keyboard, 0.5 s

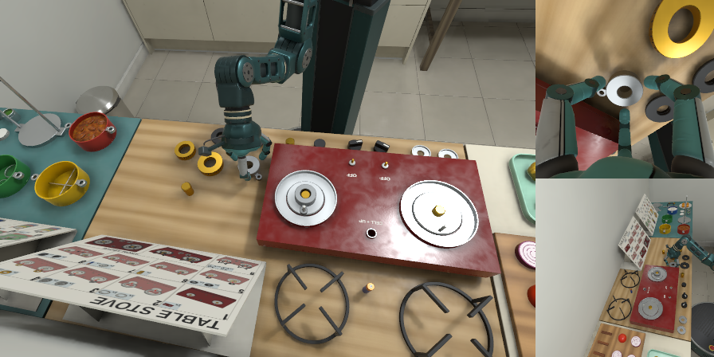R -102 623 407, 0 100 0, 2 0 100, 65, tips 0 -41 153, 36 20 153, -35 20 153. Base. Camera 654, -7 87 49, 100 8 0

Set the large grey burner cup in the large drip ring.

> f10 x27 thumb 0 16 -5 index -18 -10 -7 middle 18 -11 -7
